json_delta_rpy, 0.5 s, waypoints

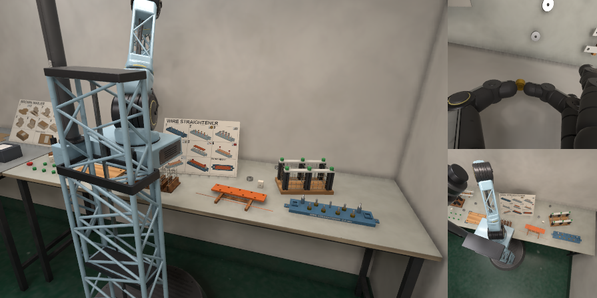R 606 409 251, 18 5 -98, -27 96 0, 9, tips 0 -20 158, 30 101 174, 0 12 160, -30 95 176. Base. Camera -694 -687 653, 85 38 -36, 41 -91 2

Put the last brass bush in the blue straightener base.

{"arm": {"position": {"x": -11.3, "y": -161.3, "z": 67.1}, "rotation": {"roll": -0.5, "pitch": 0.4, "yaw": -16.2}, "grip": 0.00, "thumb": {"thumb_x": 0.0, "thumb_y": 5.8, "thumb_z": -3.1}, "index": {"index_x": 0.0, "index_y": -0.4, "index_z": 0.2}, "middle": {"middle_x": 0.0, "middle_y": -8.0, "middle_z": -4.2}, "ring": {"ring_x": 0.0, "ring_y": 0.1, "ring_z": -0.1}}}
